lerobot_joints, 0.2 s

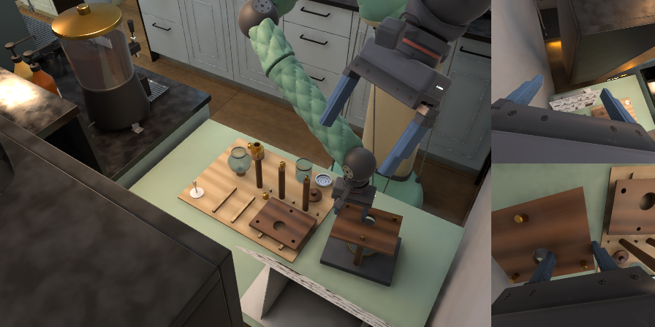R joints 82 3 -114 74 -92 64 -119, 785 184 149, 0 0 -100, 22 -98 0, 67. L joints 124 -12 134 51 71 62 123, 1131 298 773, 56 -20 -81, -40 -91 -6, 110. Torso joints 901. Camera 1534 449 1164, -53 -46 -72, -60 80 -7
{"right_j1.pos": 82.2, "right_j2.pos": 3.1, "right_j3.pos": -113.8, "right_j4.pos": 74.4, "right_j5.pos": -92.1, "right_j6.pos": 64.4, "right_j7.pos": -118.9, "right_grip.pos": 61, "left_j1.pos": 123.8, "left_j2.pos": -12.3, "left_j3.pos": 133.9, "left_j4.pos": 51.0, "left_j5.pos": 70.7, "left_j6.pos": 62.2, "left_j7.pos": 123.1, "left_grip.pos": 100, "t1.pos": 900.5}

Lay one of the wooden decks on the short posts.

{"right_j1.pos": 82.1, "right_j2.pos": 3.1, "right_j3.pos": -113.8, "right_j4.pos": 74.2, "right_j5.pos": -92.0, "right_j6.pos": 64.5, "right_j7.pos": -119.0, "right_grip.pos": 74, "left_j1.pos": 123.8, "left_j2.pos": -12.3, "left_j3.pos": 133.9, "left_j4.pos": 50.9, "left_j5.pos": 70.7, "left_j6.pos": 62.2, "left_j7.pos": 123.2, "left_grip.pos": 100, "t1.pos": 900.5}
